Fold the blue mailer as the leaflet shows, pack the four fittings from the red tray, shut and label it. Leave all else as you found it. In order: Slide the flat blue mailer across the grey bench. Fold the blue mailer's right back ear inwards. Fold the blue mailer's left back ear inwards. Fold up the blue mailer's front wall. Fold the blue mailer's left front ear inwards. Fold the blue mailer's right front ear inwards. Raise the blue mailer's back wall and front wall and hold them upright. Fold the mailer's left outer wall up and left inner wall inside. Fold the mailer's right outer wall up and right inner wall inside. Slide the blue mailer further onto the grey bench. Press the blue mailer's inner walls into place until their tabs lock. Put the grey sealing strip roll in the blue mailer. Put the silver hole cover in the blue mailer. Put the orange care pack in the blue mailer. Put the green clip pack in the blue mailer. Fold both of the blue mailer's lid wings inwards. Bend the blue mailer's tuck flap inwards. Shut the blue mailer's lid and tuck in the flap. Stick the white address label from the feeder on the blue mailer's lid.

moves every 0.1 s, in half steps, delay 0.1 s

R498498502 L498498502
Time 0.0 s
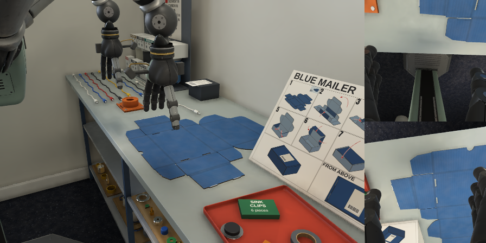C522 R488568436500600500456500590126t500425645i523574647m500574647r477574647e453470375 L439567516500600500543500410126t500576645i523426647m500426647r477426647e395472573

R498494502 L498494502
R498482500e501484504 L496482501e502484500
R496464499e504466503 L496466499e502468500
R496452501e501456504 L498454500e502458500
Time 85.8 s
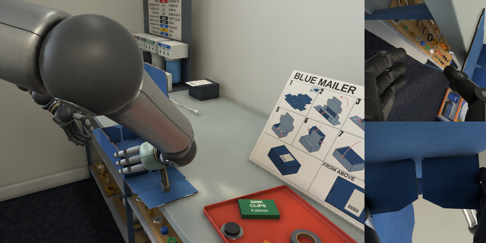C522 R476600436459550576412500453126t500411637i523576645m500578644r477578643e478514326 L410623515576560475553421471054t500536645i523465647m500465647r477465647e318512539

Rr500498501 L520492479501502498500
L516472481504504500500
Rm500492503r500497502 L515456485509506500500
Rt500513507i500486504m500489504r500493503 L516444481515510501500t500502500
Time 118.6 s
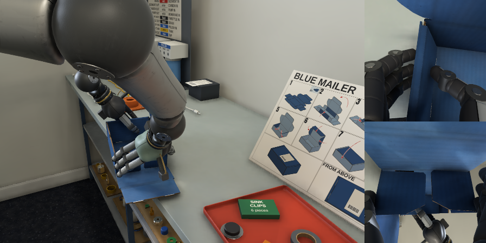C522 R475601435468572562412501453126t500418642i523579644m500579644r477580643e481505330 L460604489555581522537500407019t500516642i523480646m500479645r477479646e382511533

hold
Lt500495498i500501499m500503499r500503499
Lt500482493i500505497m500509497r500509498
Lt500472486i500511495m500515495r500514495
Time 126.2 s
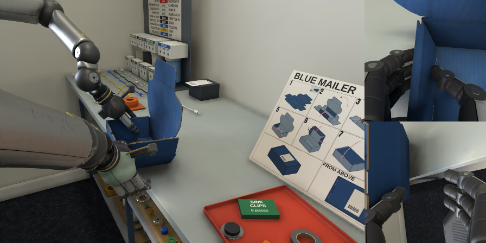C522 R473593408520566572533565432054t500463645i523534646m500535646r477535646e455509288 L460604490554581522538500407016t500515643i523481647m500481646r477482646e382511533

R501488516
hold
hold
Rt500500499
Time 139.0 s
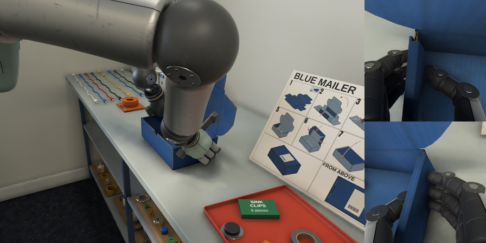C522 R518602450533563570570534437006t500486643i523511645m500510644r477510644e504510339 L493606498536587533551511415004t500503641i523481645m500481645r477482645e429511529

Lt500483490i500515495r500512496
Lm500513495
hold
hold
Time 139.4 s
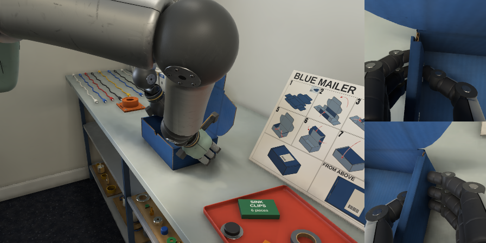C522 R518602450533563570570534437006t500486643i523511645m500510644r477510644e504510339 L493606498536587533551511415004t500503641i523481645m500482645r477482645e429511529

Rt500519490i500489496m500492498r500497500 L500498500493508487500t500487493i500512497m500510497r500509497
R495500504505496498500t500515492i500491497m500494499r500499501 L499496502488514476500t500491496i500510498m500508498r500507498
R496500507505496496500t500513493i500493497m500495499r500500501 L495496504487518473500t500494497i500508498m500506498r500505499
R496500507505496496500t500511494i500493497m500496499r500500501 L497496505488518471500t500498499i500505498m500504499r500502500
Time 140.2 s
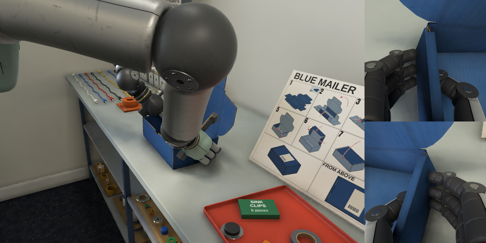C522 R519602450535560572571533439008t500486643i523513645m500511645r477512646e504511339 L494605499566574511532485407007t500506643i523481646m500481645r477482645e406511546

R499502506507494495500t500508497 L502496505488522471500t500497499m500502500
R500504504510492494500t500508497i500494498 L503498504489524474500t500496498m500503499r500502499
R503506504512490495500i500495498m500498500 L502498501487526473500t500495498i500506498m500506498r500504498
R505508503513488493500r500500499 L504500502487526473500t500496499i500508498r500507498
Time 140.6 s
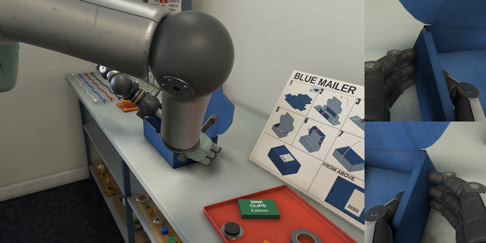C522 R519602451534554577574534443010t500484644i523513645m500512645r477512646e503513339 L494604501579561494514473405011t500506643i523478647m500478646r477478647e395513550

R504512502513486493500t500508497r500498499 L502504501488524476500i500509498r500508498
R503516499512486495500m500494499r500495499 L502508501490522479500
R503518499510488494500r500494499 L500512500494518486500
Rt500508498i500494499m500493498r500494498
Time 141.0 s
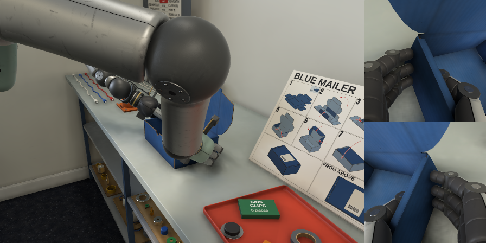C522 R520602452532550580577536447014t500484643i523515646m500516646r477516647e503515339 L495603501584550481500466406016t500509644i523475647m500476646r477476647e390516551

hold
hold
R499518497509488496500t500515495i500491498m500490497r500490497 Lt500487494i500515496m500513497r500514496
R499520497t500524489i500486495m500485495r500485495 L500516500496514491500t500478488i500520493m500518495r500519494
R499522497t500525488i500485495m500484494r500484494 L498518499t500477488i500521493m500519495r500520493
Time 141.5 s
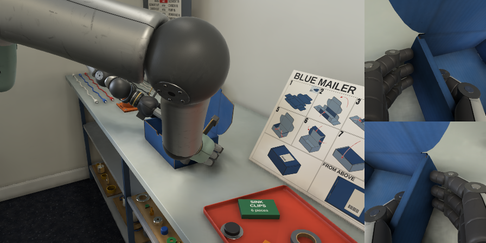C522 R520602452532550581577536447014t500484643i523515646m500516646r477516646e503515338 L495603501584551481500465406015t500509644i523475647m500476646r477476647e390516551

R499522497509486496500 L498520499t500477487i500519494m500518495r500518495
R497522496509486496500 L498520499497514489500r500517495
Le505514496
R497524496508490493500e499518511 L497520496499512488500e514510494
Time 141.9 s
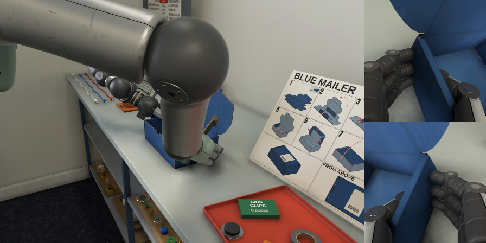C522 R520602452532550580577536447013t500485642i523515646m500515646r477516646e503515339 L495603501584550481500465406013t500506642i523476647m500476646r477476646e390516551

R497524496508492488500e503514520 L497522496502508488500e523510490
R497524496507494486500e506514528 L497522496505508487500e529510488
R497524496507494486500e506514532 L496522498506508485500e529512488
Re502518522 L496522498505508487500e520518488
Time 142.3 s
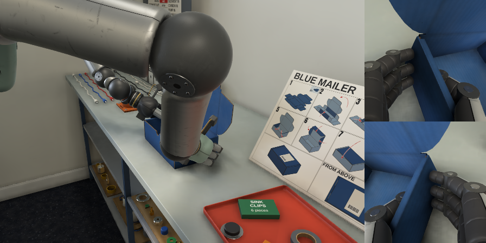C522 R520602452536549579576533444011t500486642i523514646m500514646r477515646e504513342 L495603501585550484502467405011t500506642i523477647m500477646r477477646e395513550

R497524496
hold
hold
R497526496t500518492i500489496m500488496r500488496 L496526498t500483491i500515495m500514496r500513496
R497530496t500514495i500491497m500490497r500491497 L496528498t500487494i500512496m500511497r500510497
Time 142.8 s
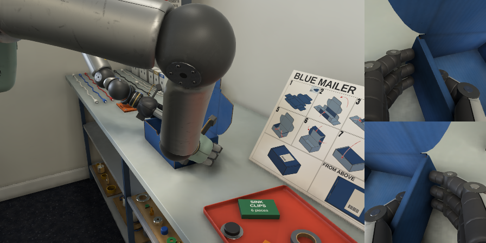C522 R520602452536549579576533444011t500486642i523514646m500514646r477514646e505512344 L495603501586550485502468405011t500506642i523477647m500477646r477477646e397512550

R497532496t500511497i500493498m500492498r500492498 L496530498t500490496i500510497m500509498r500508498
R497534496t500509497i500494498m500493498r500493498 L497532496t500492497i500509497m500508498r500507498
Rt500508497i500495498m500494498r500494498 Lt500494498i500508498m500507499r500506499
Rt500507498m500495499r500495499 Lt500495498m500506499
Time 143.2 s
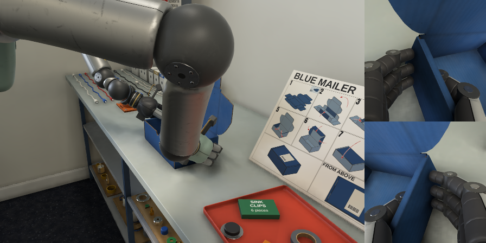C522 R520602452536549579576533445012t500484643i523514646m500514646r477515646e505512344 L495603501586549485502468405012t500507642i523476647m500477646r477477646e397512550

Rt500506499i500496499r500496499 Lt500495499i500507499r500506499
Rt500507498r500495499
Rt500508498i500495499
hold
Lt500495498m500506499r500505499
Lm500505499
Lt500496499
Lt500495499
Rt500506499i500497499m500496499r500496499 Lt500496499i500505499m500504499r500504500
R498528499t500502500i500499500m500499500r500499500 L499526497t500498500i500502500m500502500r500501500
R500520500504494488500t500499500i500501500m500501500r500501500e494530499 L502518496505508491500t500500499i500499500m500499500r500499500e493528496
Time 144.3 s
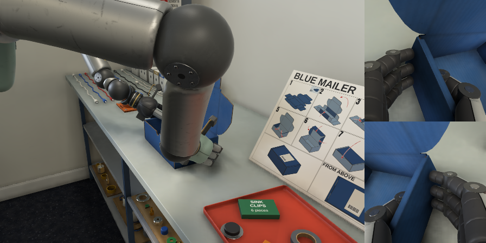C522 R520602452536549580577533445013t500483643i523514646m500514646r477515646e505512344 L495603501586549484501467405015t500509643i523476647m500476647r477477646e397512550

R503512504505494491500e492528494 L505510498e489526499
R501502503504496493500e494518490 L504498497504504493500t500499500i500501500m500501500r500501500e489516499
R490476493494506495500 L489474494505492503500t500499500i500501500m500501500r500501500
R480450483486518497500t500499500i500502500m500502500r500502500 L474450489507482513500t500502500i500499500m500499500r500498500
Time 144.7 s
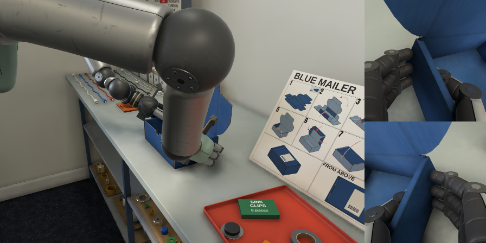C522 R520602452535550579577533445017t500481643i523516646m500516646r477516646e504513342 L495603501586549484500469405017t500510643i523474647m500475647r477475646e394513551

R468440479481524497500t500496500i500504500m500504500r500504500 L464440483511478517500t500505500i500496500m500495500r500495500
R462446478477524497500r500504500 L460448482516476517500t500505500m500496500r500496500
R466458483479520498500t500497500i500504500m500504500r500504500 L465460484514478516500t500505500i500499500m500499500r500499500
R474466489482518500500i500504500m500504500r500503500e512464538 L474468484511482514500t500508501i500502500m500501500r500501500
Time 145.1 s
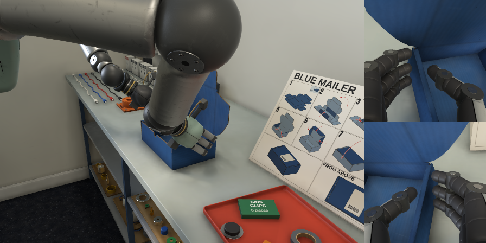C522 R514592448547560564567523430022t500479643i523518646m500519646r477519646e505505339 L488592499580560502519477404023t500513643i523472647m500472647r477472646e392505553

R478472491484518501500t500497501i500504500m500504500r500503500e515464553 L480472487509484514500t500510501i500503499m500503500r500502500e540474487
R481474488487520504500t500494501i500507500m500506500r500506500e515472557 L481476493504484513500t500508501i500504499m500503500r500502500e549474483
R487476486490522511500t500491501i500509500m500509500r500509500e512476565 L482478500500482513500t500506501i500504499m500503500r500503500e553472480
R490478484493524514500t500488501i500511501m500511501r500511501e510476568 L481480502495482513500m500503500r500503500e550470481
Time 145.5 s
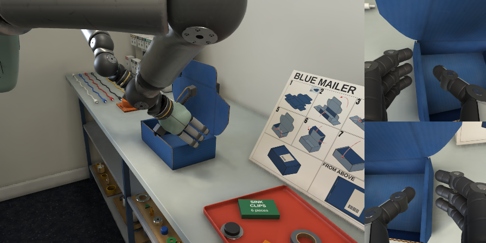C522 R509586445554568550557515419030t500476644i523523646m500523646r477523646e507498348 L483586496572567514532485407030t500521644i523474647m500474647r477474646e399499551

R493480478493532521500t500487500i500511500m500512500r500512500 L480478508490478515500e541476483
R501478467495548536500t500487500i500512500m500512500r500512500 L476476519478470520500e514472491
R507478456497562548500t500488500i500511500m500511500r500512500 L473476526465464525500e481466506
R507478452499568554500r500508500e496454491 L470476527459462526500
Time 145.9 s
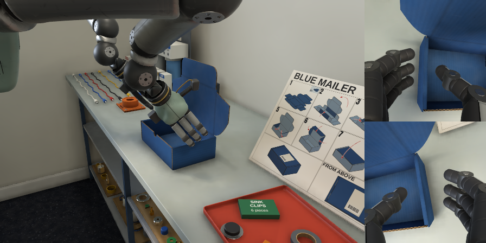C522 R508581439551579534532520407056t500463645i523536647m500536647r477536646e509492359 L478581498561577518549481415030t500524645i523477646m500477647r477476646e405493548

R517482446500572552500e493458469 L472476528461462527500
R539492437506576541500e491478452 L476476528463462524500
R557502428508580531500 L483480532464458522500
R563504427510580528500 L491484534467456521500
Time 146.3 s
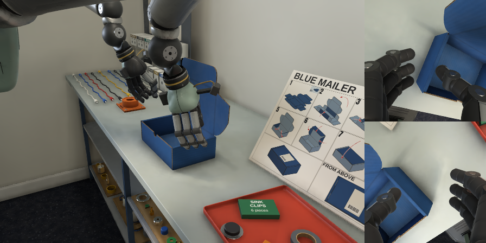C522 R513579427531594514472523407071t500455645i523543647m500543647r477544646e507484351 L472576504542591507575470441030t500524645i523477646m500477647r477477646e396487552

R565504428510580528500 L497486537470454518500
R563504427509578527500 L497486537470452518500
R561504426506578523500 L498486539470452518500
R561504426505582516500e491508470 L498488539471452517500
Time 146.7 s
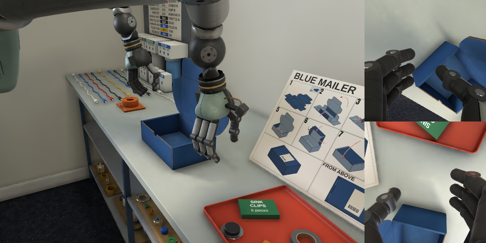C522 R527580411516598507420517443071t500455645i523543647m500543647r477544646e504487338 L471573512527596496594472478030t500524645i523477646m500477647r477477646e390486553

R562504428502584510500e494492486 L496488538471452517500
R563504427500584509500e497490494 L496486538468452517500
R562502428500582509500e498492499 L498488539468454517500
R560502428500582509500e502494505 L498486539471454517500
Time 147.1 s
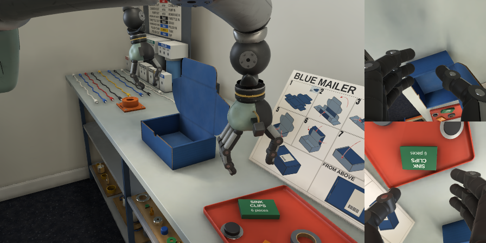C522 R540581395508600502400507503071t500455645i523543647m500543647r477544646e502487332 L470570520518597482597485519030t500524645i523477646m500477647r477477646e387487554

R558508427500582509500e503504506 L497490532477460515500
R552518421501580507500e502512501 L496494516487478507500
R545526417501576503500e500524496
R542532416500574500500e499528493
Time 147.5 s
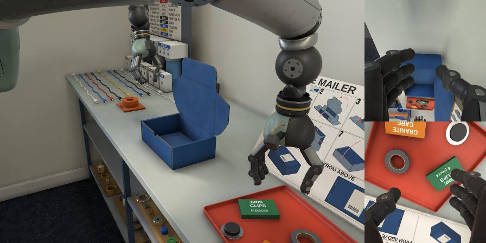C522 R554583378500600500421500561071t500455645i523543647m500543647r477544646e502487332 L470568527515594469589500546030t500524645i523477646m500477647r477477646e385489555

R533530427499560497500 L498498499
R517516459499534497500
hold
hold
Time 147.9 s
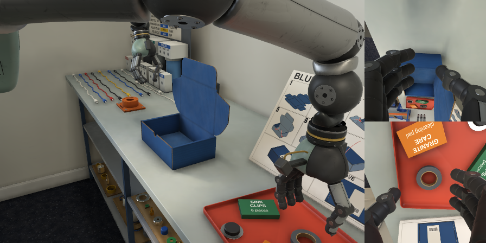C522 R561589364500600500454500589071t500455645i523543647m500543647r477544646e501492329 L470568527516594470589500546030t500524645i523477646m500477647r477477646e385489555

hold
hold
hold
R496498498
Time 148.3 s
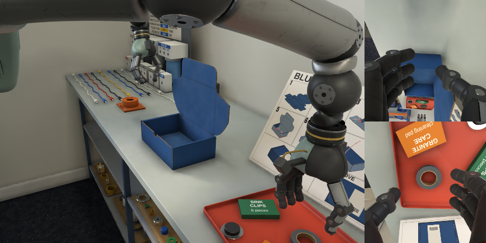C522 R561589364500600500454500589071t500455645i523543647m500543647r477544646e501492329 L470568527516594470589500546030t500524645i523477646m500477647r477477646e385489555

R496498498
hold
hold
R505528507500496500500
